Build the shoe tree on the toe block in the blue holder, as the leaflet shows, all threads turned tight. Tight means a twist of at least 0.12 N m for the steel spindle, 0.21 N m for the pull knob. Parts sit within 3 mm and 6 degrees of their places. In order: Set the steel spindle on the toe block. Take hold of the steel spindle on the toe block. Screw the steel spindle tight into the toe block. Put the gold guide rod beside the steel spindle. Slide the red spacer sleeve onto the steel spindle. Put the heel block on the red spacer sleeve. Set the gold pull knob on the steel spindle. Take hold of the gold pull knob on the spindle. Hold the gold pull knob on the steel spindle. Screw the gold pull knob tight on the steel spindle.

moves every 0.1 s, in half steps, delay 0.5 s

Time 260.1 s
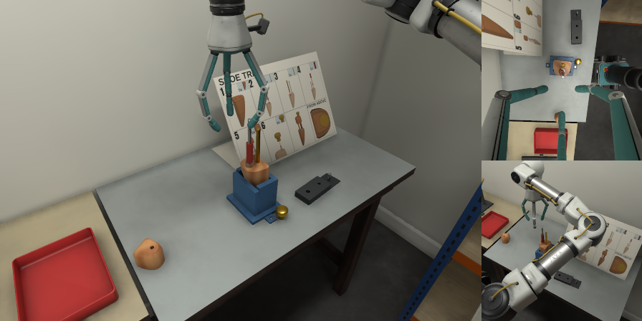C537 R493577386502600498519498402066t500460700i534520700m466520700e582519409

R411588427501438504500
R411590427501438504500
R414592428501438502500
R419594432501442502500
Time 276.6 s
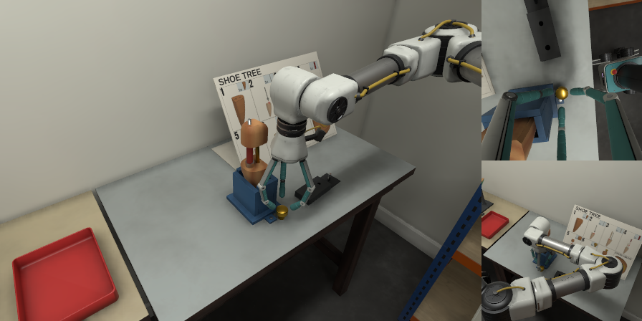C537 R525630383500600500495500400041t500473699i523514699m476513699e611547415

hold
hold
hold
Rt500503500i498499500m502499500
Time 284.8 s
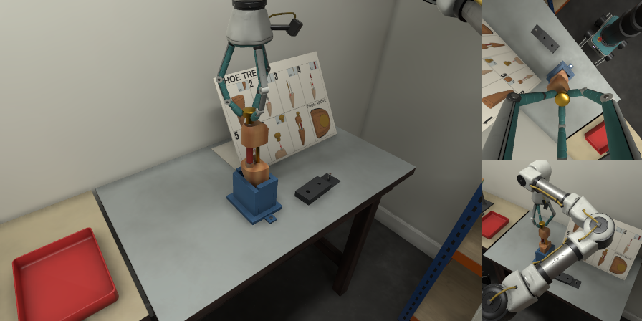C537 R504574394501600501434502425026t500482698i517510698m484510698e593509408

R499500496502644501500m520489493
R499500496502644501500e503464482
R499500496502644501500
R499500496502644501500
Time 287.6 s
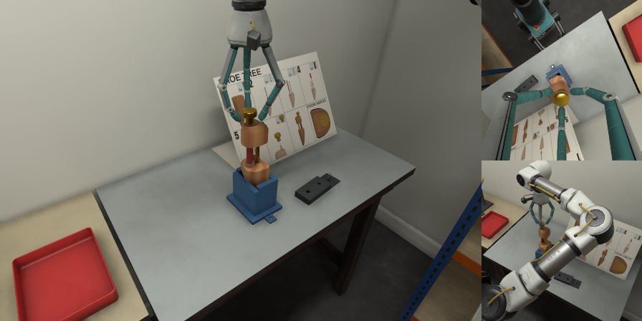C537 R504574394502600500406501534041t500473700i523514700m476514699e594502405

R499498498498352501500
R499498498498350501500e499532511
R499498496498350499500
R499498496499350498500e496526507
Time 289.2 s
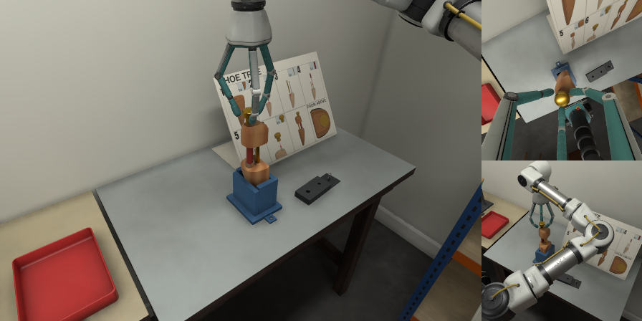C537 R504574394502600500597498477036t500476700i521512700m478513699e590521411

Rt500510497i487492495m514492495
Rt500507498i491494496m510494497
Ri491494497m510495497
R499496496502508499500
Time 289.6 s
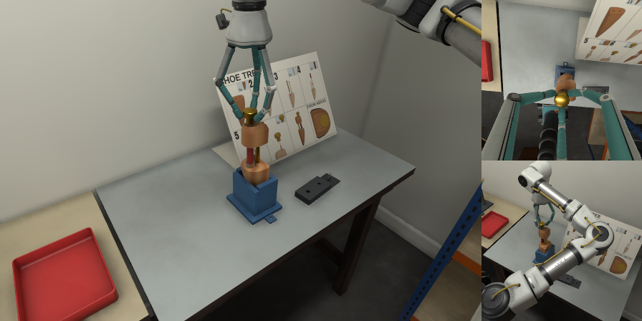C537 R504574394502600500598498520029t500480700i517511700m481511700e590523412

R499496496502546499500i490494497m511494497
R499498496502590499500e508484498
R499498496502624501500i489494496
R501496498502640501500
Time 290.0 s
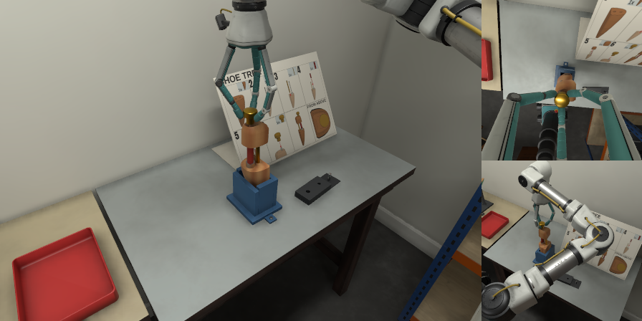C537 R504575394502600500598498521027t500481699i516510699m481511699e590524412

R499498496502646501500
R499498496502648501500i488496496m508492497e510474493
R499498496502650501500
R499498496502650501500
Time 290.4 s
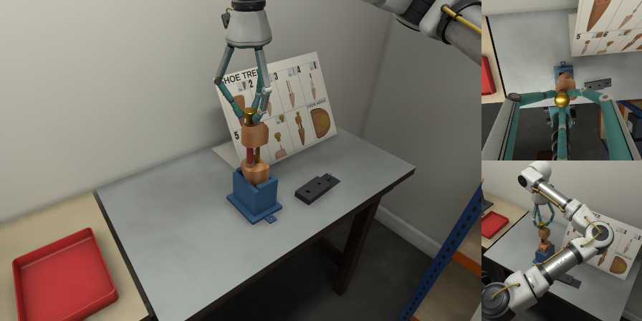C537 R504575394502600500600498493027t500482699i517509699m482512699e590523412

R499498496502650501500i486495496m509492497e508474493
R499498496502648501500t500509497i485494495m512491495
R498498494502648501500t500511497i483493494m513490495e508470491
R498498494502648501500t500510497i485494495m512491495
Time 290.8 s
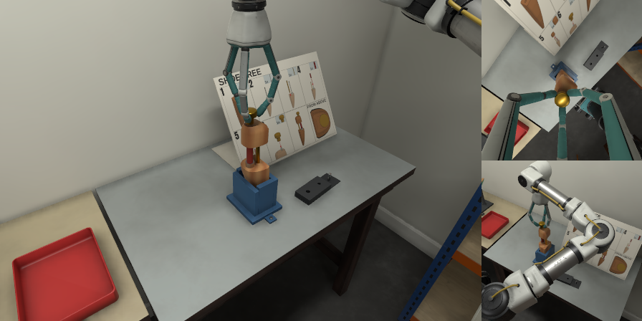C537 R504575394502600501565499424027t500481699i518509699m482512699e591519411

R499496496502650501500i485495495m511492496e505470490
R497496497502650501500t500511496i483494494m513491495
R497498497502650501500t500510497i485495495m512492496e505468488
R497496497502650501500i486495496m511492496
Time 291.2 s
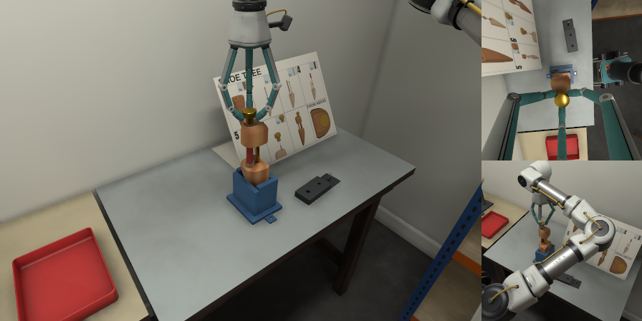C537 R504575394501600501490501401027t500481699i517509699m482511699e592514410

R499496496502650501500t500511497i485495495m513491495
R501498496502650501500i484494495m514491495e507468488
R499498498502648501500
R499496498502648501500t500511497e506464484
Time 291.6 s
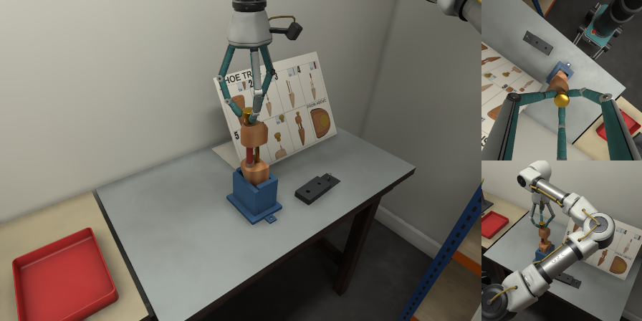C537 R504575394502600501421502439026t500481699i517509699m482511699e593509408

R499496496502648501500
R501498498502650501500e505464482
R501498498502650501500
R501496498502650501500e506462479
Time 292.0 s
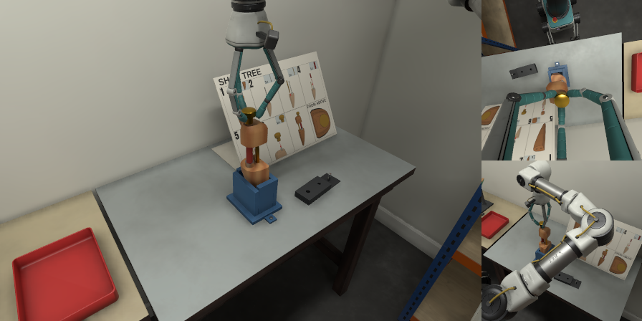C537 R504575394502600501401502516026t500481699i516510699m481510699e593504406

R501498498502650501500
R499498496502650501500e501460475
R501498496502650501500
R501498498502642501500t500507498i489495496m510493496
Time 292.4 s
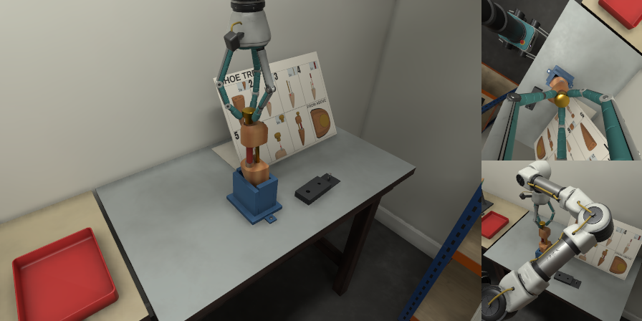C537 R504575394502600501444501583026t500481699i516510699m482511699e593498403

R501498498502602501500t500502499i496498499m504497499e498472480
R499498498502550499500t500499500i501500500m499500500
R499496498500476500500t500499500i501501500m499501500
R499496496500418500500t500498500i501502500m498501500
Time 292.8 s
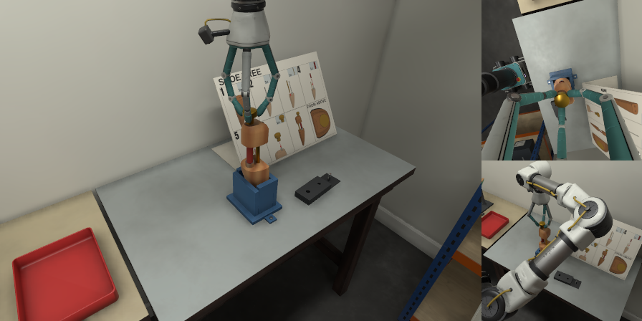C537 R504575394502600500522499598026t500482699i516510699m482511699e594492400

R501498498498378499500t500498500i502501500m498501500e507540529
R501498498498360499500t500495500i504502500m496502500
R501498498498354499500t500495500i505502500m497501500e502544529
R499498496498352499500
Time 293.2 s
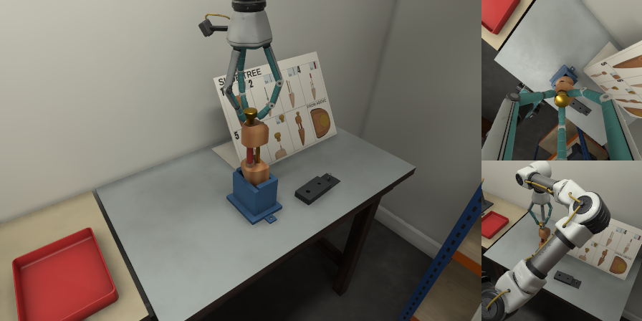C537 R504575394502600501567498574029t500480699i518510699m481512699e593487396

R499498498498352499500e501544525
R499496496498350499500t500499500
R499496496498350499500e504538520
R499496496498350499500
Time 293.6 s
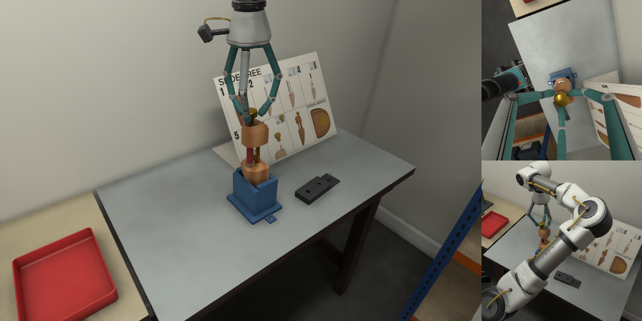C537 R504575394502600501511499599037t500476699i521512699m477513699e594491399

R501496498498352499500
R499498498498352499500t500500501e497538518
R501498498498352499500
R499498496498352499500e500530513
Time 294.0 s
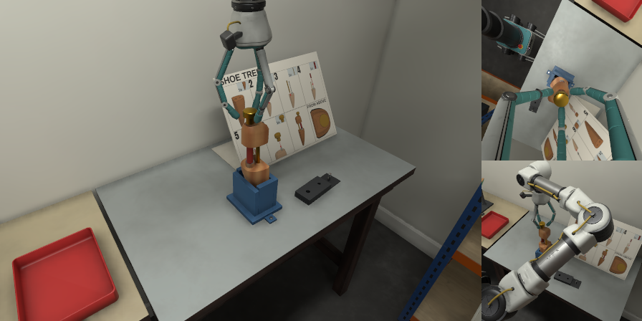C537 R504575394502600501435501576041t500473699i523513699m476513699e594498403

R499498496498350499500
R499498496498350499500
R499496498498350499500e500534513
R501496498498352501500
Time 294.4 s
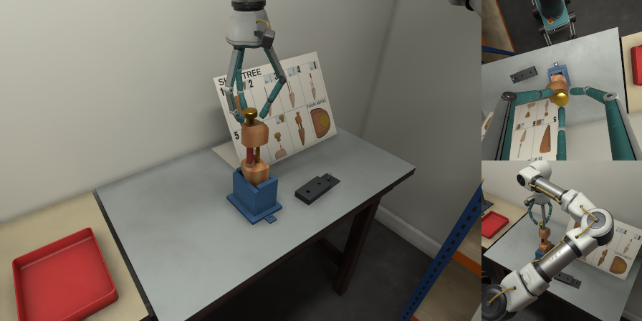C537 R504574394502600501400502505041t500473699i523513699m476513699e594504406

R501496496498352501500
R501498496498352499500e498528509
R499498498498350499500
R499498496498350499500
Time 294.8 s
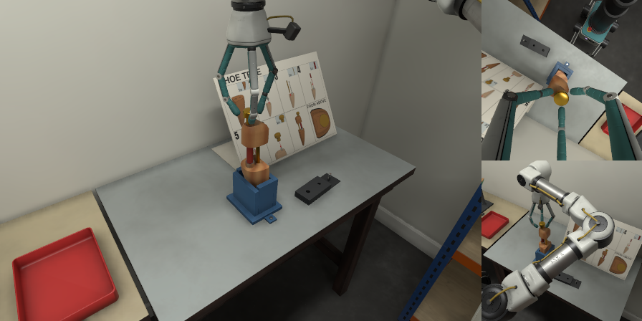C537 R504574394502600500428502431041t500473700i523513699m476513699e593509408

R499498496498350499500e494532508
R499498496498352501500
R499496498498352501500e495526506
R501496498500352500500t500503499i498499500m502499500
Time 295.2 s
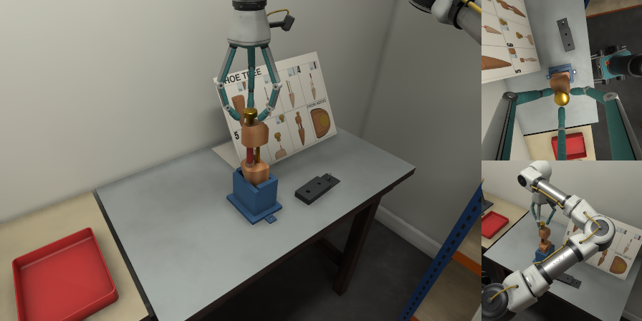C537 R504574394502600500501500400041t500473700i523513699m476513699e592514410

R501498498499352498500t500506500i496498500m504498500
R501498496499358498500e493524504
R499498496498398499500t500504500i496498500m504498500
Rt500503500i496498500m504498500
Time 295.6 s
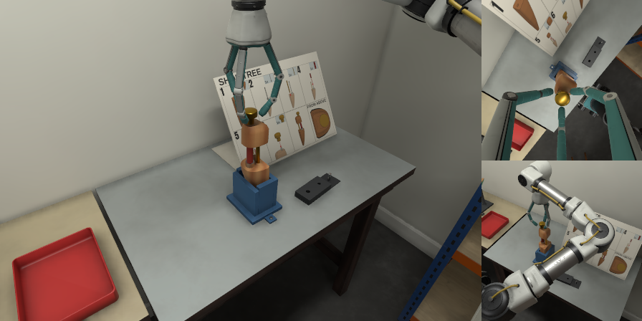C537 R504574394502600500573499432041t500473700i523513699m476513699e591518411

Rt500505499i495497499m505497499
Rt500511497i488493496m512493496
Rt500517494i480488492m520489492
Rt500515495i482489493
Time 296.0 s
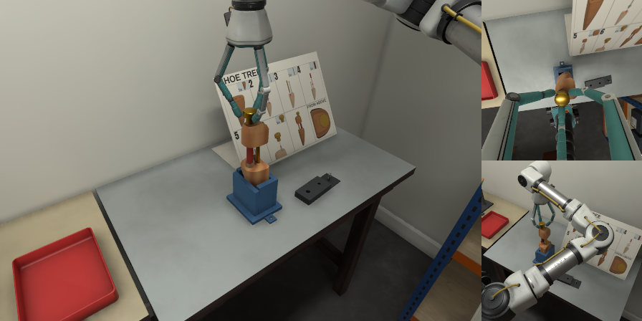C537 R504574394502600501600498504032t500479700i520511699m480512699e590523412

Rt500513496i484490494m518490494
Ri483490494
R499496496502506499500
R499496496502544501500
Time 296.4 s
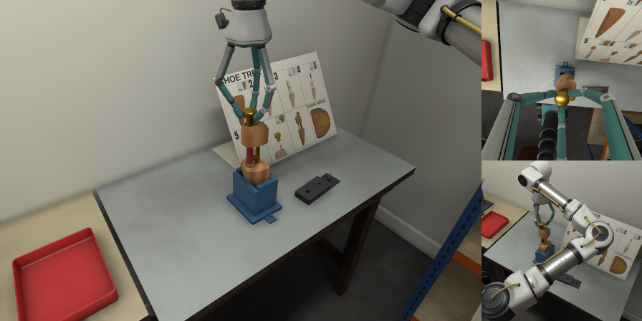C537 R504574394502600500598498520026t500482699i517510699m482510699e590523412

R499498496502588501500
R501498498502624501500
R501498498502640501500t500512496i483491494m516489494e511476497
R501498498502646501500
R499498496502648501500
R501498496502650501500e508470493
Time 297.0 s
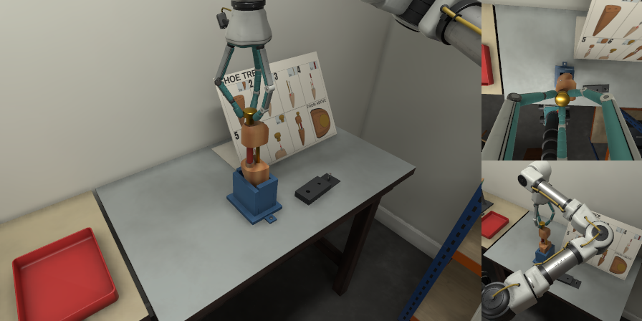C537 R504574394502600501600498509026t500482699i517510699m483511699e590523412

R499498496502650501500
R499496496502650501500i481492494
R499498496502650501500e510472493
R499498496502650501500
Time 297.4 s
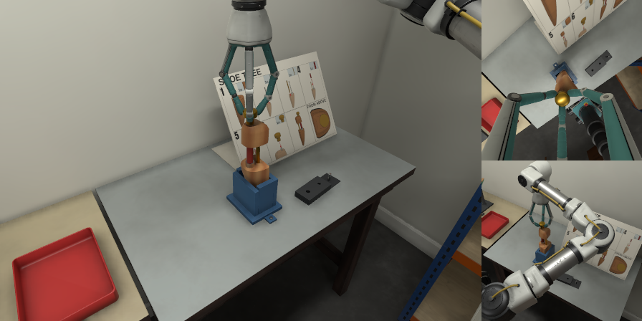C537 R504574394502600501579499439026t500482699i518510699m483511699e591520411

R498498494502648501500
R498498494502648501500e503472491
R498498494502648501500
R498498494502650501500t500514495i481492493m517490493
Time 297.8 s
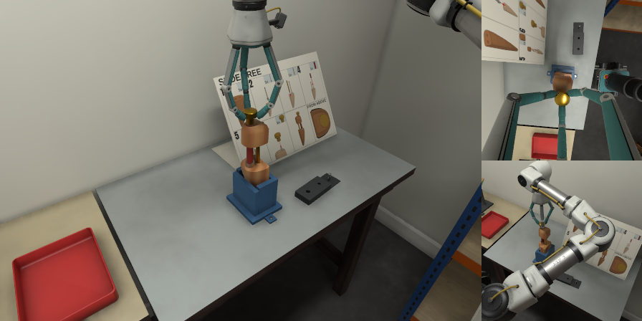C537 R504574394501600501510501401026t500482699i518510699m483510699e592515410

R499498496502650501500e503470489
R499498496502650501500
R499496496502650501500t500516495i481491493m520489492e506466486
R499498496502648501500i480490492m521488492
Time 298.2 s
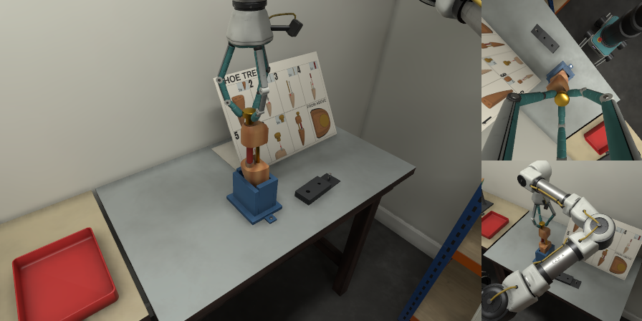C537 R504574394501600501435501424026t500481699i517510699m483510699e593511409

R499496496502648501500e504466484
R499498496502648501500
R499498496502650501500e505462482
R499498498502650501500
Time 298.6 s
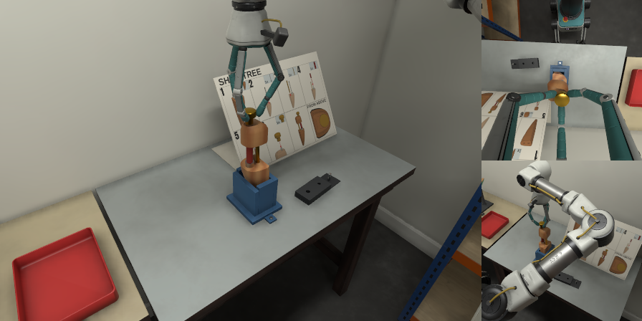C537 R504574394502600501400502496026t500482698i516510699m482510699e593506407

R499496498502650501500e504460478
R501496498502650501500
R501496498502650501500e501460475
R501496498502648501500
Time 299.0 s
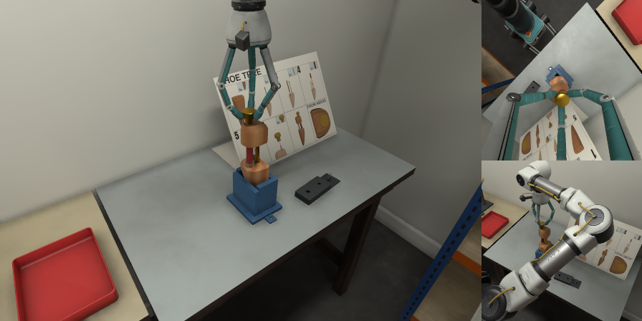C537 R504574394502600501428501569026t500482698i516510699m482510699e594500404

R499498498502640501500t500512496i484492494m516491494
R499498498502602501500t500504499i495497498m506497498
R499498496502550499500t500499500i501500500m499500500e499486490
R499498496500478500500t500499500i501501500m499500500
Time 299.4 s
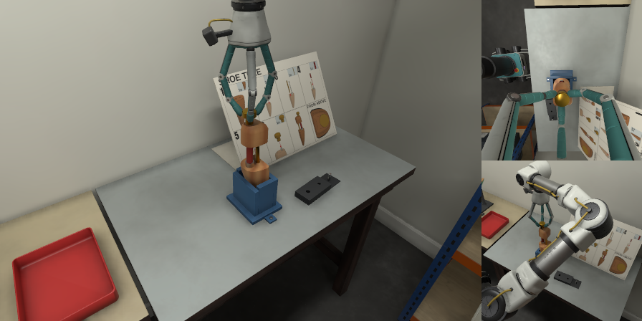C537 R504574394502600501502499600026t500482698i516510699m482510699e594494401

R499498498498418501500t500498500i501501500m498500500e505524517
R501498498498378499500t500498500i501501500m498501500
R501498498498360499500t500496500i503502500m497502500
R501498496498354499500t500496500e503548530
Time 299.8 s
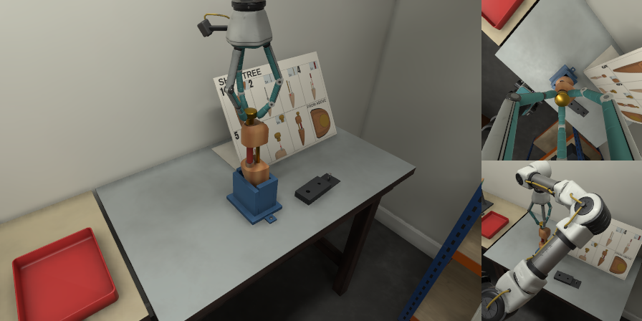C537 R504574394502600501565498576027t500482698i518510699m482511699e593488397

R499498498498352499500t500496500i503501500
R499498498498352499500m499501500e503542524
R499498498498352499500t500498501
R501498498498352499500i501500501e502538520
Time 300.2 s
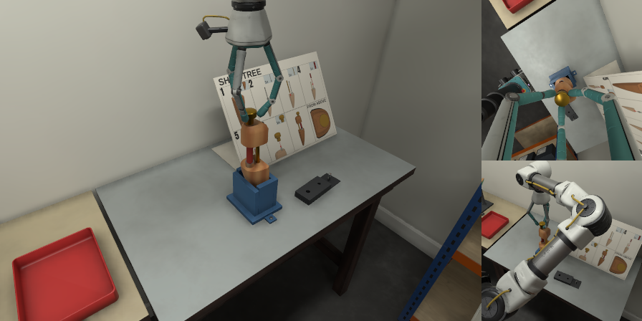C537 R504574394502600501530499595032t500479698i519512699m480512699e594490398

R501498496498350499500t500499501
R501498496498350499500
R499498496498350499500e499538517
R499498498498352499500
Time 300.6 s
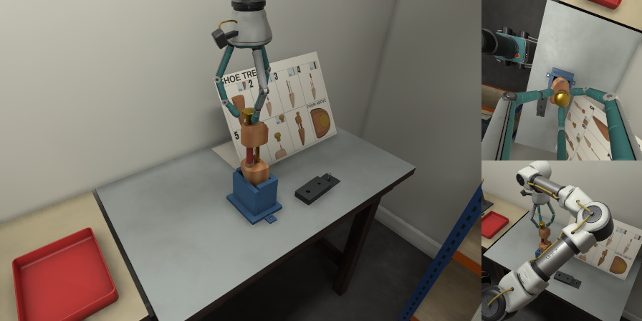C537 R504574394502600501452500588039t500474699i522513699m477513699e594497402

R499498498498352499500e498532513
R499496496498352499500
R499498496498350499500
R499498496498350499500e500536513
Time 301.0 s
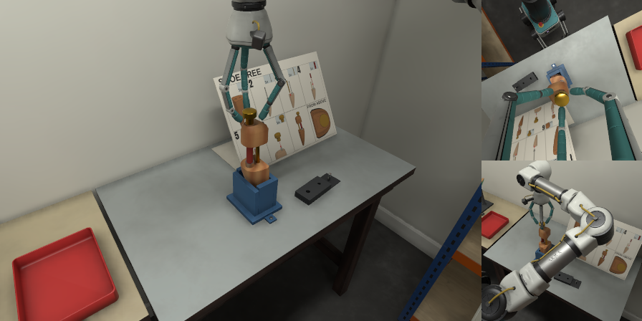C537 R504574394502600501403502525041t500473700i523513700m477513699e594503405

R501498498498350499500
R501498498498352499500e498528509
R499496496498352501500
R499498496498352501500
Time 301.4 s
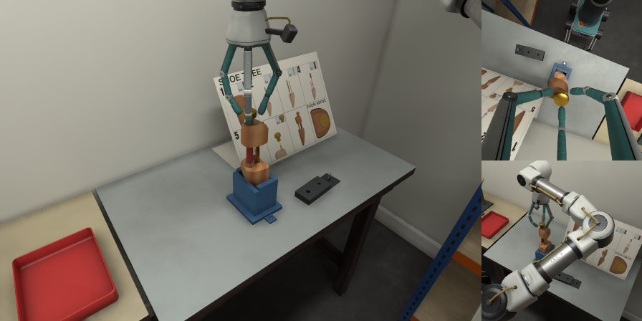C537 R504574394502600501415502447041t500473700i523513700m477513699e593508408

R499498496498350501500e497530509
R501498498498350499500
R499498496498350499500
R501498496499352498500e493528506
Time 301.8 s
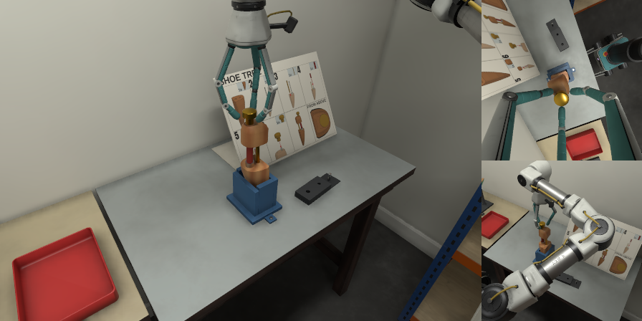C537 R504574394502600500481501402041t500473700i523513700m477513699e592513409

R499498496498352499500t500503500i497498500m501499501
R501498498498352499500t500505500i495497500m503498501e497524505
R499496498498358501500t500505500i495497500
R499498498498398501500t500505500i496498500m505497500
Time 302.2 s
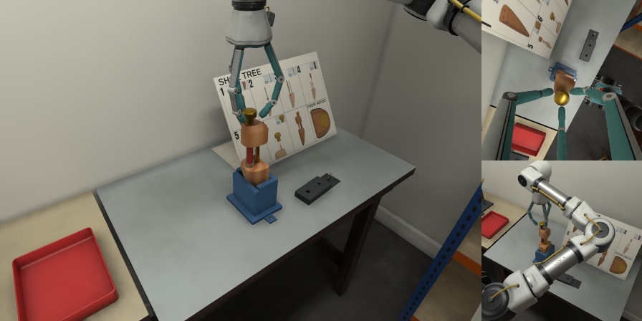C537 R504574394501600500558499419041t500473700i523513700m477513699e592517411

Rt500503499i495497498m505497498
Rt500509497i488493496m512493496
Rt500511496i486491495m514492495
hold
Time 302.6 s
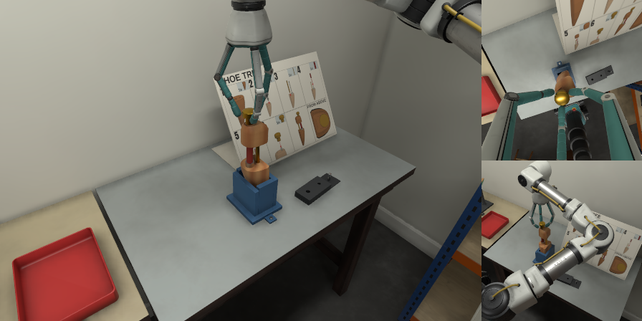C537 R504574394502600500599498486034t500477700i520511700m479512700e590522411

Rt500511497i485491495m515492495
Ri485490494m516492494
Rt500512496
R501498496502508499500i485489494m517491494
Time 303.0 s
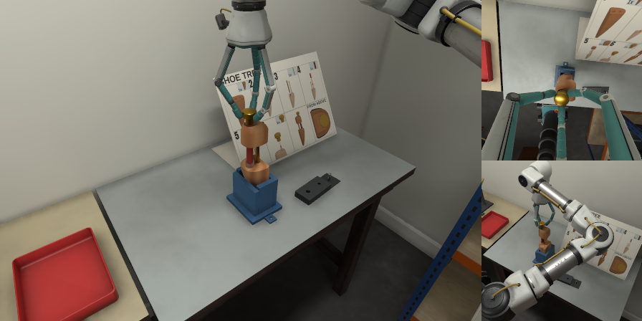C537 R504574394502600500598498520027t500480699i517510699m482510699e590524412

R501498496502544499500i484489494
R501496496502588501500t500513496i483489493m517490494e508484498
R499498496502624501500i482489493m517490494
R501498498502640501500i481489493e513472496
R499498498502646501500t500514496i480489492m517489493
R501498498502648501500i479489492m518488493
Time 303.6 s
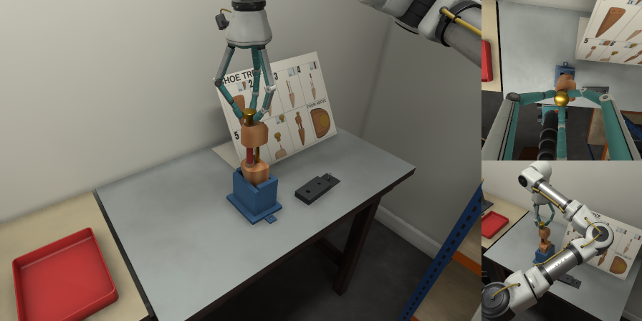C537 R504575394502600500598498518026t500481698i517510699m483510699e590524412

R501498496502650501500e509476495
R501498496502650501500t500515495
R501498496502650501500i478488491m519488492e510470493
R499498496502648501500t500516495m520487492
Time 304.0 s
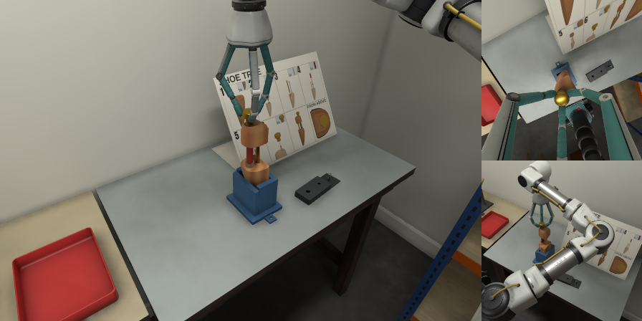C537 R504575394502600501590499456026t500481698i517509699m483510699e591521411

R499498496502648501500
R499498496502648501500m519487492e506474492
R499496496502650501500
R499498496502650501500e505470490
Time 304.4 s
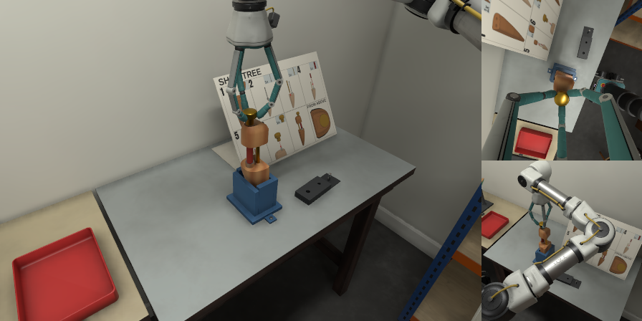C537 R504575394502600501530500405026t500481698i517509699m483510699e592517410

R499498496502650501500
R499498496502650501500e505468488
R499498496502650501500
R499498496502648501500e504468486
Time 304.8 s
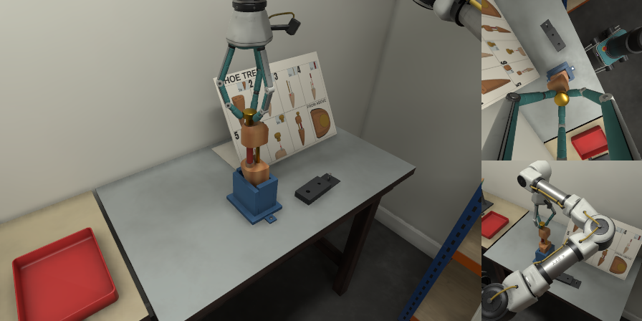C537 R504575394501600501452501412026t500481698i517509699m483510699e593512409

R499498496502648501500
R499498496502648501500e504466484
R499498496502650501500
R499498496502650501500
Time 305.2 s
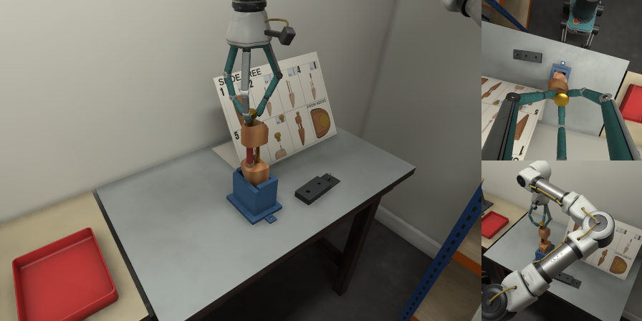C537 R504575394502600501403502475026t500481698i517509699m483510699e593507407

R499498496502650501500e505464482
R499498496502650501500
R499498498502648501500
R499498498502648501500e501460477
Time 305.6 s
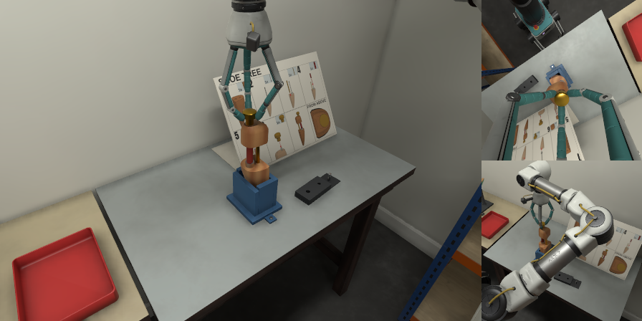C537 R504575394502600501415501553026t500481698i516509699m483510699e594502405

R499498498502648501500
R499498496502642501500t500512497i484491494m515491495
R499498496502604501500t500504499i494497498m505497498
R499498498502550499500t500499500i501500500m499500500
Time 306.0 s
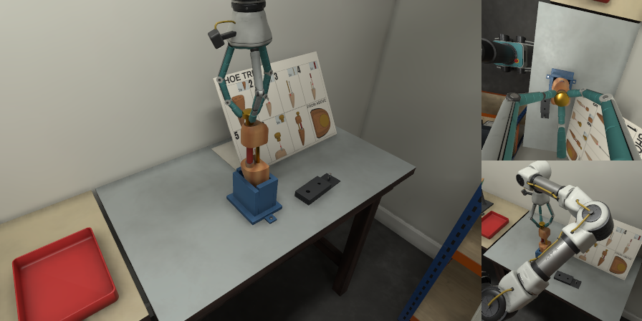C537 R504575394502600501481500598026t500481698i516509699m483510699e594496402

R499498496500478500500t500499500i501501500m499500500e504508505
R499498498500418500500t500498500i501501500m498500500
R501498498498378501500t500498500i501501500m498501500
R501498498498360499500t500496500i503501500m497502500e504544528
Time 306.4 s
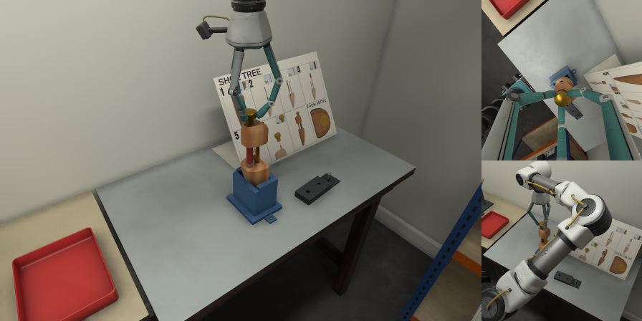C537 R504575394502600500556499583026t500481698i517510699m483510699e593489398

R501496498498354499500t500497500
R499496496498352499500t500497500i503502500m498501500e499540523
R499498496498350499500t500498500i502501500m499501500
R499498498498350499500t500498500i502501500m499501500
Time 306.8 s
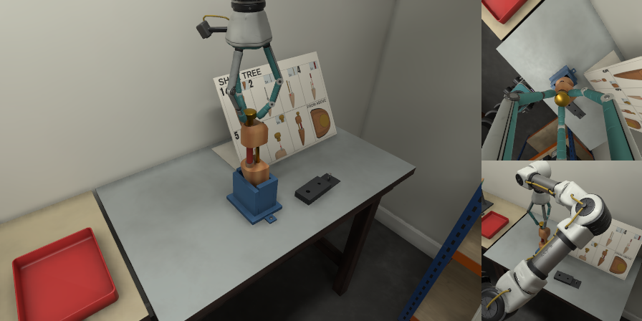C537 R504575394501600501547499588031t500479699i519511699m480511699e593489398

R501498498498350499500t500498500e500540521
R501498498498352499500t500499501
R501498496498352499500
R499498496498352501500e496536516
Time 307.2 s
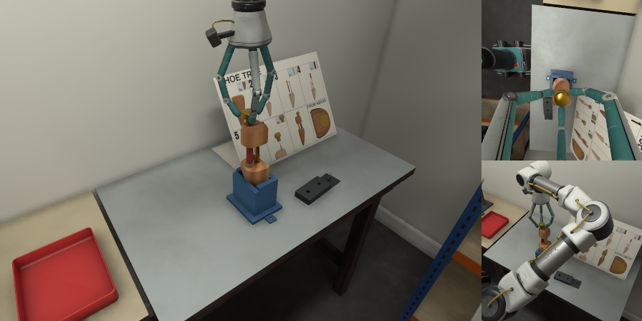C537 R504575394502600500470500595038t500475699i522513699m478513699e594496402

R499498498498352501500
R499498498498350501500
R501498496498350499500e498534513
R499498496499350498500
